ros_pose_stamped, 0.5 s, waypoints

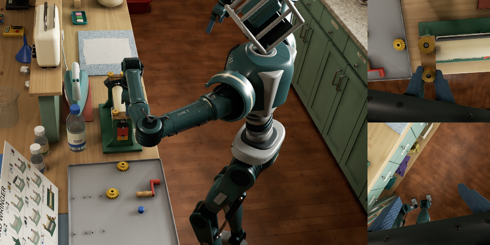R 356 -288 1193, 26 1 -96, 0 -100 -1, 110. L 407 299 1063, 1 1 -100, 40 -92 0, 24. Base. Camera -415 1521 2286, 33 -68 -65, -86 -50 9
right_pose: {position: {x: 0.3563, y: -0.2881, z: 1.1932}, orientation: {x: -0.991, y: 0.000, z: -0.133, w: 0.005}}
right_gripper: {position: 0.1100}
left_pose: {position: {x: 0.4075, y: 0.2992, z: 1.0628}, orientation: {x: -0.979, y: -0.205, z: -0.007, w: 0.002}}
left_gripper: {position: 0.0238}
base: {forward: 0.0000, left: 0.0000, turn_left: 0.000}

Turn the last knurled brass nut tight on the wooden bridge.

right_pose: {position: {x: 0.3567, y: -0.2884, z: 1.1928}, orientation: {x: -0.991, y: 0.000, z: -0.132, w: 0.005}}
left_pose: {position: {x: 0.4075, y: 0.2992, z: 1.0638}, orientation: {x: -0.981, y: 0.195, z: -0.003, w: 0.009}}
left_gripper: {position: 0.0140}
base: {forward: -0.0002, left: -0.0001, turn_left: 0.000}
